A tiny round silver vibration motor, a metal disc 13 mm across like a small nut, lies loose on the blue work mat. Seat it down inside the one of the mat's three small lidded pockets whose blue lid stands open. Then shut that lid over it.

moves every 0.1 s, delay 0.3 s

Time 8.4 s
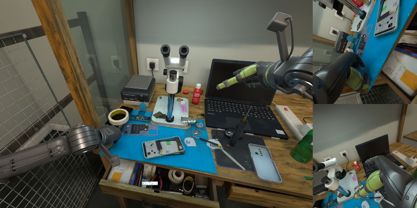C538 R553557350447564556573501568096t515488623i521606624m504606625r487607622l472604602e613569269 L449630342471594518447500415012t517472606i517434608m506457574r490460566l478461559e380590281

L499503502
L499502502
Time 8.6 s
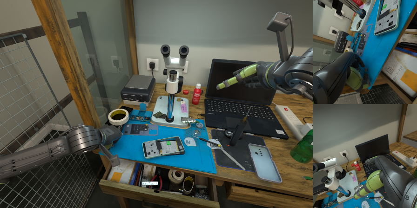C538 R553557350447564556573501568096t515488623i521606624m504606625r487607622l472604602e613569269 L448631342471594518447500415012t517472606i517434608m506457574r490460566l478461559e380590281

L499502503
L498502503
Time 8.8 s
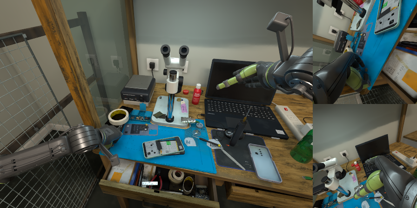C538 R553557350447564556573501568096t515488623i521606624m504606625r487607622l472604602e613569269 L448632343471594518447500415012t517472606i517434608m506457574r490460566l478461559e380590281

L498502503
L498502503
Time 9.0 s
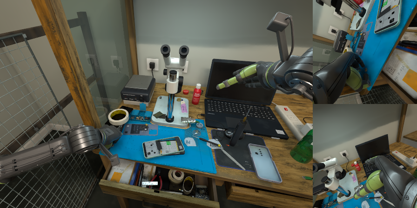C538 R553557350447564556573501568096t515488623i521606624m504606625r487607622l472604602e613569269 L448633344471594518447500415012t517472606i517434608m506457574r490460566l478461559e380590281

L499502503
L500499499
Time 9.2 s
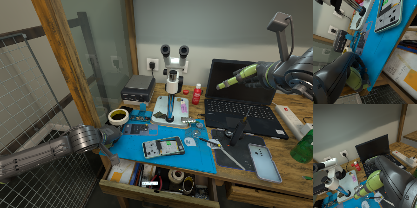C538 R553557350447564556573501568096t515488623i521606624m504606625r487607622l472604602e613569269 L447633345471594518447500415012t517472606i517434608m506457574r490460566l478461559e380590281

hold
hold
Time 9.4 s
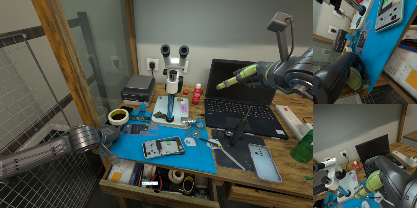C538 R553557350447564556573501568096t515488623i521606624m504606625r487607622l472604602e613569269 L447634345471594518447500415011t517472606i518435607m506457574r490460566l478461559e380590281

hold
hold
